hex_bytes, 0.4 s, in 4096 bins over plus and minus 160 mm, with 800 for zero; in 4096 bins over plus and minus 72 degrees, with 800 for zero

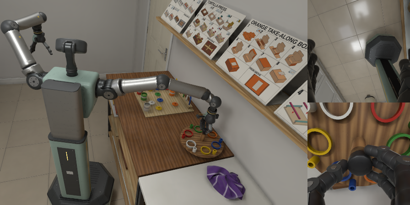R 473 967 1096, 0 100 -1, -19 1 98, 34, tips 0 -25 144, 23 17 146, 0 27 147, -23 19 145. L -818 784 1653, 0 100 0, 100 0 -6, 126, tips 0 76 145, 23 -74 147, 0 -74 147, -23 -74 147. Base. Camera 1104, 7 58 81, 99 -12 0

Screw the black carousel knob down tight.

8137FE7FF7FB805D34D85800800800800800800800800800800800800800800800800800800000800800800800800800800800800800800800800800800
